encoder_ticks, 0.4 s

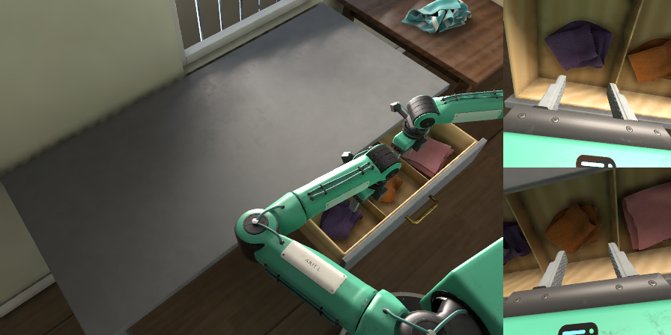R joints 80 47 -87 112 81 -88 56, 535 -207 774, 1 0 -100, 14 -99 1, 65. L joints 78 21 -87 113 77 -94 100, 467 7 776, 5 2 -100, 15 -99 -1, 65. Torso joints 485. Base. Camera 97 578 1842, 50 -27 -83, -50 -87 -2
2962,2587,1053,3320,2974,1046,2688,65,2940,2284,1057,3332,2921,978,3185,65,485,0,0,2048

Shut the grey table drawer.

3005,2691,1071,3334,3027,1019,2595,65,2934,2188,1024,3444,2860,929,3389,65,485,0,0,2048
